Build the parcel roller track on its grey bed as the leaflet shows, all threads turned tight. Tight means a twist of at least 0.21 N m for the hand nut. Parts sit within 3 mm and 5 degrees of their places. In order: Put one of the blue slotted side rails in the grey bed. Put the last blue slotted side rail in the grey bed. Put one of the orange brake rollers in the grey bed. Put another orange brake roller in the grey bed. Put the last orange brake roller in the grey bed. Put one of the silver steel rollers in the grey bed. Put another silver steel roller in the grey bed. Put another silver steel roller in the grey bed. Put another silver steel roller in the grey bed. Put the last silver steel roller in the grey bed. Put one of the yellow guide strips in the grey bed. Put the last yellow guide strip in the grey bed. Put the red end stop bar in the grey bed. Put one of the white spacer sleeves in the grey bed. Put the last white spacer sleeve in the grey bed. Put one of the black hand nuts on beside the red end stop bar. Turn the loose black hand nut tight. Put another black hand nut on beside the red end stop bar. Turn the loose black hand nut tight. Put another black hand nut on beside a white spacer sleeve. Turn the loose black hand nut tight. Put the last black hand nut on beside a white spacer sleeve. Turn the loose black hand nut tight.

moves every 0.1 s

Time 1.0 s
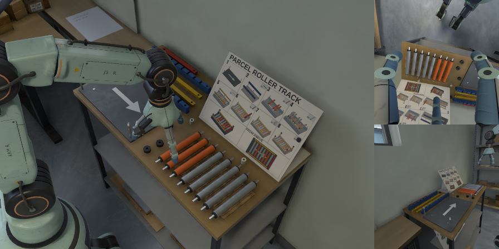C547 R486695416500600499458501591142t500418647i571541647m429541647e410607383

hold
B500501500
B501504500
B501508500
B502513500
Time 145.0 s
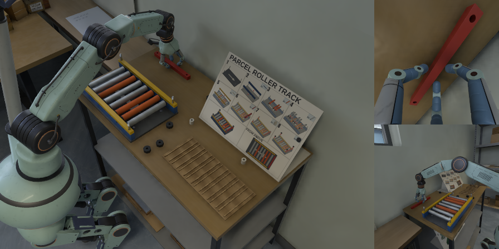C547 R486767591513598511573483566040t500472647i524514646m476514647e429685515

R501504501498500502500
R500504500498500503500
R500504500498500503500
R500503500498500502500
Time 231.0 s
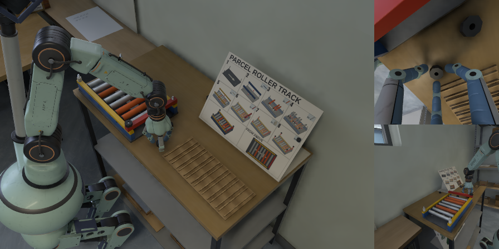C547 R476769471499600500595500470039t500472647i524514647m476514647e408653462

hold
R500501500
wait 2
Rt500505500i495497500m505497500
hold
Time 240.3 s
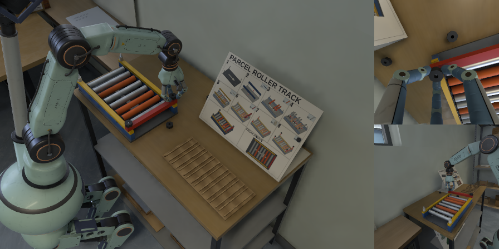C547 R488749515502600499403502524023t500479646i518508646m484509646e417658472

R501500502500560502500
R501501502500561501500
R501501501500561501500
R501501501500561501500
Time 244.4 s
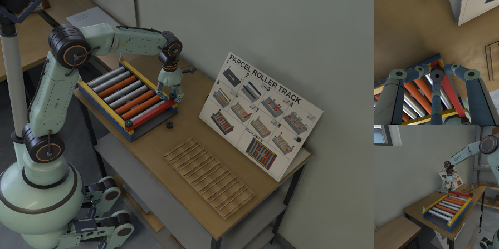C547 R487750515501600500486500401035t500473646i523513647m479512646e417658472

R501500499500439499500i502501500m497502501
R501500499500440499500
R501500499500441499500
R501500499500440500500
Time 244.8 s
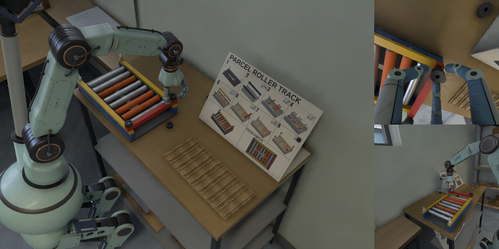C547 R488749514501600501569500428040t500472646i525514647m476514647e417658472

R501500500499440500500t500500501
R502500501499441500500
R501500501500441500500
R501500501500441500500
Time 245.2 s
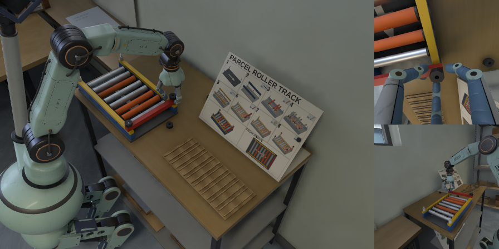C547 R488749514500600500600500509040t500472647i525514647m476514647e418659472

R501500501500441500500
R501500501500440500500
R500500501500440500500
R500499502500441499500
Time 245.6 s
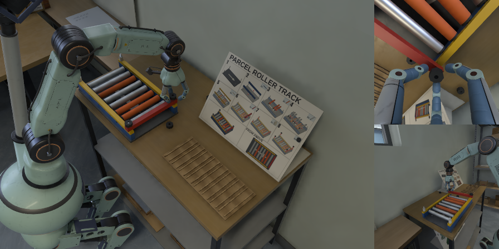C547 R488749515499600500555501583040t500472647i525514647m476514647e418659473

R500499502500440499500
R499499501500440500500
R499500501500440500500
R499500501500441500500
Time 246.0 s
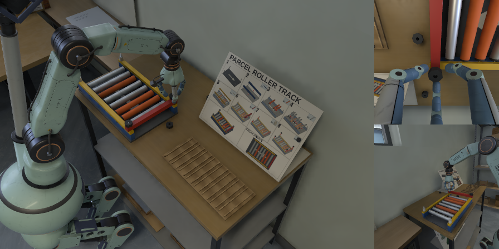C547 R488749515500600499468501595040t500472647i525514647m476514647e418659473

R499500500500441499500
R499500500500441499500
R499499500500440500500
R499499500500440500500
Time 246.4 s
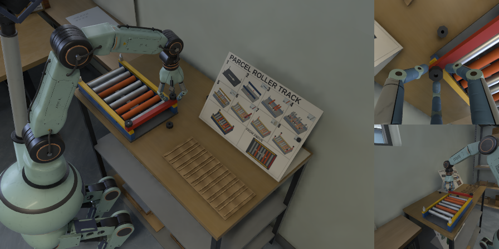C547 R488749516500600499406501535040t500472647i525514647m476514647e418659473

R499500499500443499500
R498500499500450499500
R499500500500470500500
hold
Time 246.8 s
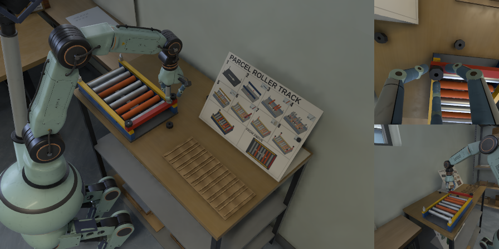C547 R487749515501600499405501468040t500472647i525514647m476514647e417658472

hold
hold
R500500500500502500500t500508500i494497500m507496500
R500500500500508500500t500512500i490494500m511494500
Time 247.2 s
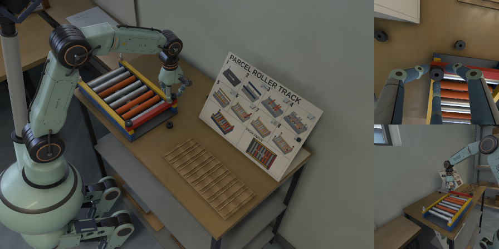C547 R487749515501600499405501468037t500474647i524513647m477513647e417659472

R501500500500528500500t500506500i490494500
R501500500500549500500t500500499i499500500
R500501500500558501500t500507497i494497497m504498498
R501501500500559501500t500513494i487494493m510493493
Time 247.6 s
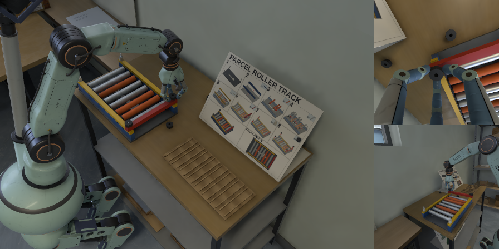C547 R488749515501600499404501528025t500477647i519510647m485509647e417659473

R502500500500560501500t500519492i482490490m516489489
R501500499499560500500t500519492i482489490m516488489
R500500499499559500500
R500500499500559500500t500517492
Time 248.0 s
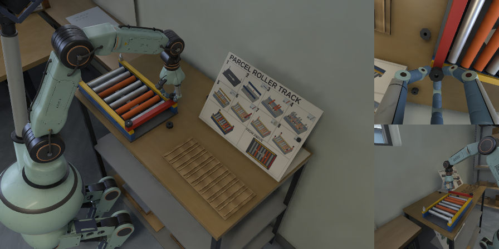C547 R489749515500600498463502593022t500480647i516511646m486509646e418659473

R500500499501559500500
R500500499501560500500
R499500499500560501500
R499500499500560501500i485488490m515487489
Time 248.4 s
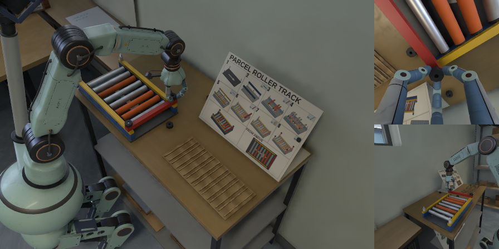C547 R489749515499600499549501587022t500480647i516511646m486510646e418659473

R499500499500560500500
R498500499500560500500
R498500499501559500500
R498500499501559500500i485486491m516486490
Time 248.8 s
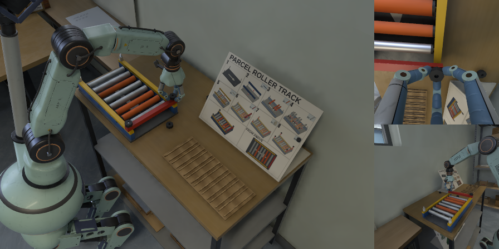C547 R489749514500600500599500516022t500480647i516511646m485509646e418659472

R498499500500559500500
R498499501500559500500
R498500501500560500500
R498499501500560500500
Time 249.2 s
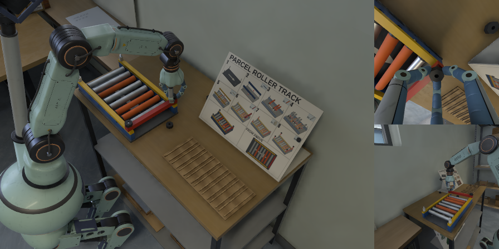C547 R488749514500600500574500433022t500480647i517511646m486509646e417658472

R498499501500560500500
R498499502500559500500
R499499502500560500500i484486490m514486490
R499499502500559500500
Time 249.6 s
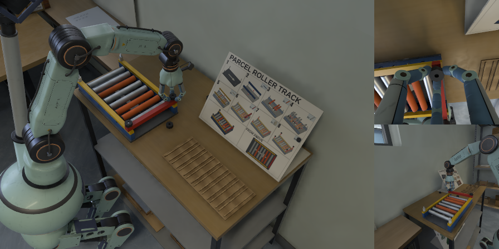C547 R488749514501600500494500400022t500480647i517511646m486509646e417658472

R499499502500558500500
R500499502500552500500
R500499501500532500500
R500499501500511500500
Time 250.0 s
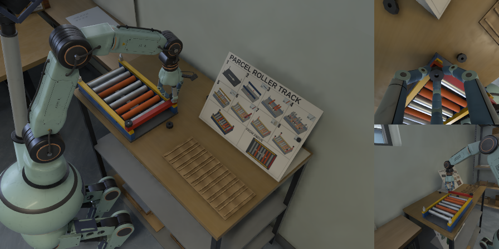C547 R487749515501600499431500428022t500480647i517510646m486509646e417658472

Rt500515494i487489492m511487492
Rt500513495i490490494m508489494
Rt500510496i492492495m508492495
R500499500500498500500t500504499i497497499m503497499
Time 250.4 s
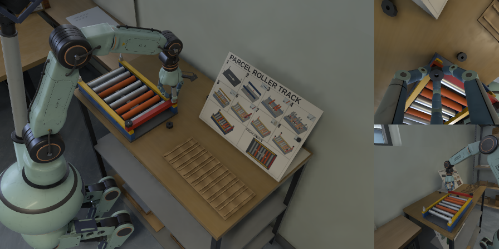C547 R487749515501600499429500429023t500479647i518511646m485509646e417658472

R500499500500492500500t500499500i501500500m499501500
R500500500500472500500t500497500i502501500m497501500
R500500499500451500500t500496499i504502499m496502499
R500500499500442500500t500493499i507503499m492504500
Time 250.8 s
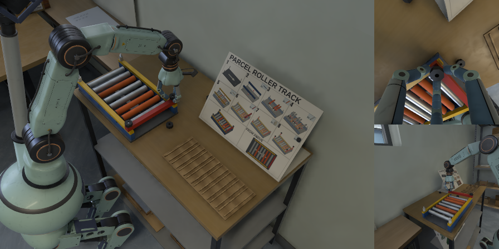C547 R487749515501600499463500407029t500476647i520513647m483510646e417658472

R501500499500441500500t500495499i507502499
R501500499500440500500t500498500i503501501
R501500499500440500500
R501500499500440500500i498499500
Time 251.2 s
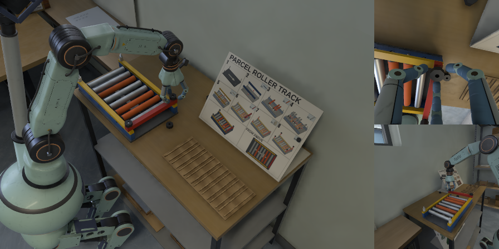C547 R488749514501600500550499413041t500472647i526515647m476514646e417658472

R501501499500441500500
R501501500500440500500
R501500500500440500500
R501500501500441500500
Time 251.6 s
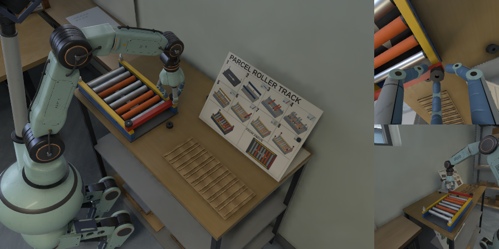C547 R488749514500600500599500484040t500472647i524514646m476514646e417659472

R501500501500440500500
R501500501500440500500
R501500501500440500500
R501500501500440500500
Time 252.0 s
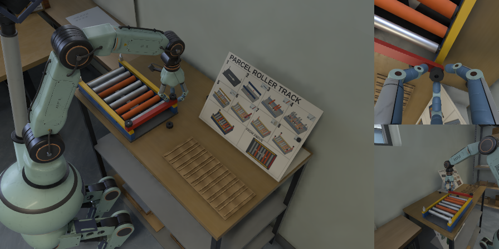C547 R489749514499600500574501567040t500472647i524514646m476514646e418659473

R500500502500440500500
R500500502500440500500
R499500501500440500500
R499499501500440499500
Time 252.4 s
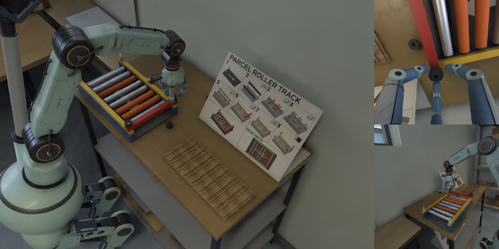C547 R489749515499600499494501600040t500472647i524514646m476514646e418659473

R499499501500440499500
R499500501500441500500
R499500500500440500500
R499500500500440500500
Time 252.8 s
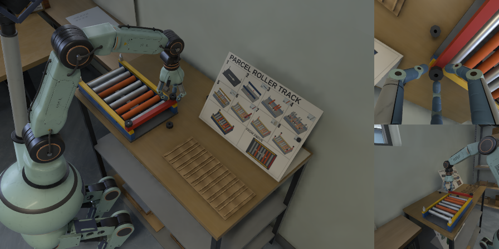C547 R488749515500600499418501557040t500472647i524514646m476514646e418659473

R498500500500442500500
R499500499500443500500
R499500499500448499500
R499500499500468499500
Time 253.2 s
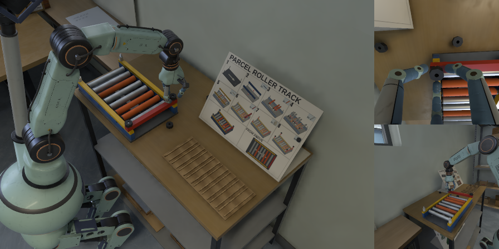C547 R488749515501600499403501477040t500472647i524514646m476514646e417659473

R500500500500489500500
hold
R500500500
Rt500506500i496497500m505497500
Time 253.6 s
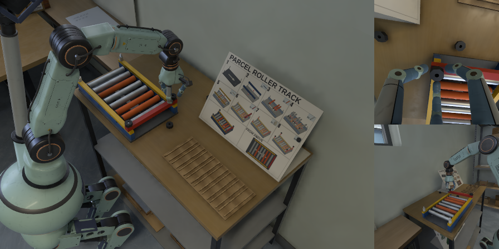C547 R488749515501600499406501467040t500472647i524514646m476514646e417659473

R500500500500502500500t500512500i490494500m510494500
R500500500500508500500t500511500m510494500
R500500500500528500500t500502499i498499499m502499499
R500501501500549500500t500506496i492495495m505497496
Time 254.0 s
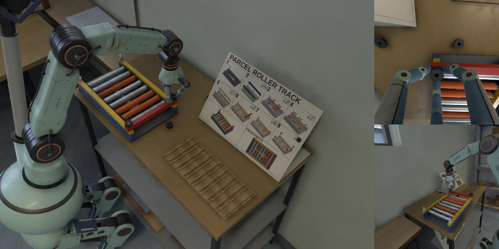C547 R488749515501600499401501485025t500478648i520511647m484510647e417659473

R501501501500558501500t500512493i486492491m511493492
R501500500500559501500t500513493i485492491m512492492
R501499500500559500500t500513493i485492492
R501499500500560500500
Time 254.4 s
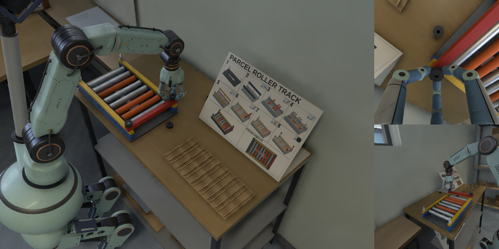C547 R488749515500600498426501567023t500479646i517510645m485509644e418659473

R501499500500560500500
R501499499500560500500
R500499499500560500500
R500499499500560500500
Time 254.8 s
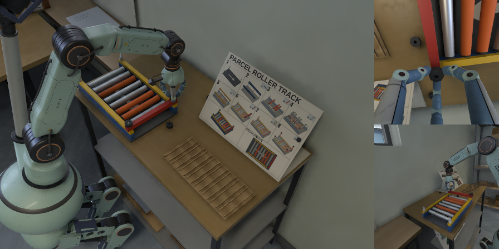C547 R489749515500600499506501600023t500479646i517510645m485509644e418659473

R500499499500560500500
R499499499500560500500i487491492m510492494
R499499499500559500500
R499500499501559500500
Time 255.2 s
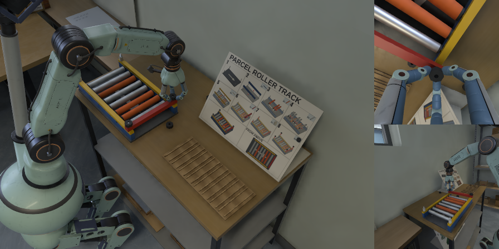C547 R489750514500600499582501557023t500479645i517510645m485509644e418659473

R498499499501560500500
R498499499500560500500
R498499500500560501500
R498499500500559500500
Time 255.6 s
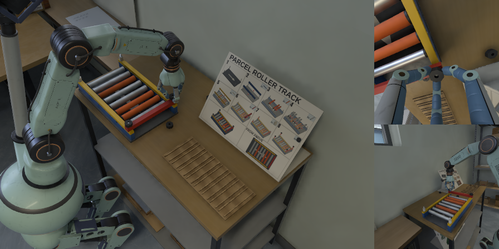C547 R488750514500600500596500471023t500480645i517511645m485509644e417659472

R498499500500559500500
R498499501501560500500
R498499501501560500500
R498499501500560500500i487489492m510491494
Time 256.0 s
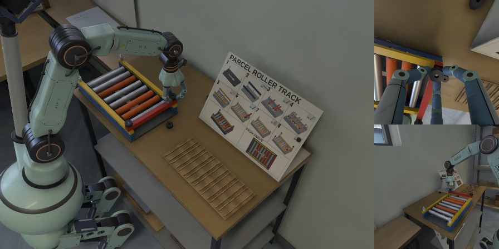C547 R488750514501600500538500407023t500480645i517511645m485509644e417658472

R499499502500560500500
R499499502500560500500
R499499502500557500500
R500499502501551500500
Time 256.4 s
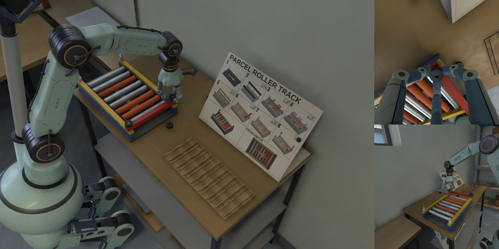C547 R488750515501600499452500412023t500480645i518510645m485509644e417658472

R500498501501532500500
R500498501500511500500
R500499501500502500500
Rt500511495i488491493m507492496
